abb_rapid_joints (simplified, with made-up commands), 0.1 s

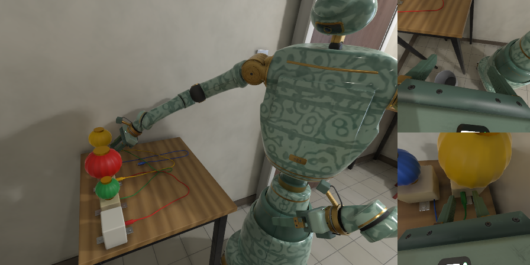R joints -7 61 5 68 41 -36 -146, 396 -751 48, 52 -52 -68, -49 -83 27, 36. L joints 45 39 -65 103 -105 68 -99, 369 35 95, -20 -74 -64, -86 44 -25, 110. Torso joints 368. Base. Camera 901 33 584, -76 -47 -45, -55 83 6
T_ROB_R: MoveAbsJ [-7.1,60.5,4.5,68.0,41.1,-35.6,-146.4], v10, fine, tool0;
T_ROB_R: g_MoveTo 36.4;
T_ROB_L: MoveAbsJ [44.9,38.6,-64.8,102.9,-104.8,68.4,-99.5], v10, fine, tool0;
T_ROB_L: g_MoveTo 110.0;
Set_torso [368.1];
Set_base [0.0,0.0,0.0];

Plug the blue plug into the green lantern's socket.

T_ROB_R: MoveAbsJ [-12.5,61.5,8.5,73.0,40.6,-38.0,-142.8], v300, fine, tool0;
T_ROB_L: MoveAbsJ [44.9,38.6,-64.8,102.9,-104.8,68.4,-99.4], v10, fine, tool0;
Set_base [0.2,-0.1,0.0];
